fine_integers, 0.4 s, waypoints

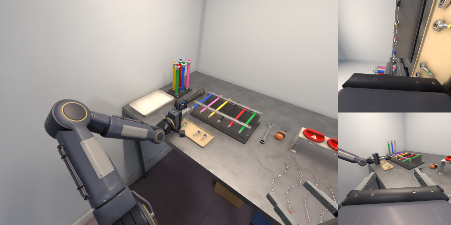R 375 -68 145, 58 81 -7, 81 -58 -3, 110. L 560 374 75, 100 -6 -2, -2 0 -100, 9. Camera 38 56 546, 60 50 -62, 64 -77 0
37512,-6835,14478,-17202,-8582,-15785,11000,55990,37369,7502,-11897,12722,-12437,868

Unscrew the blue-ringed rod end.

37500,-6794,14453,-17191,-8580,-15795,11000,56008,37319,7469,-15552,10110,-15838,0
